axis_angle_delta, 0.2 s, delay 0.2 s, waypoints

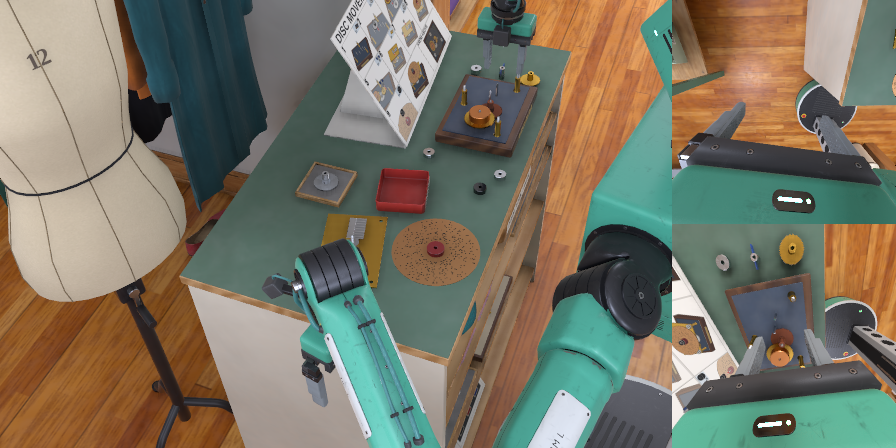R 526 -355 130, -1 0 -100, -98 -20 1, 58. L 348 487 224, 0 0 -100, 0 -100 0, 110. Base. Camera -75 965 1209, 44 -52 -73, -82 -57 -9

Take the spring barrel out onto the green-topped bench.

right position: 0.5 5.0 -0.8; rotation: -0.34 -0.94 0.08 0.2
left position: 0.0 0.0 0.0; rotation: -0.22 -0.97 0.04 0.1
base: 0.0 0.0 0.0
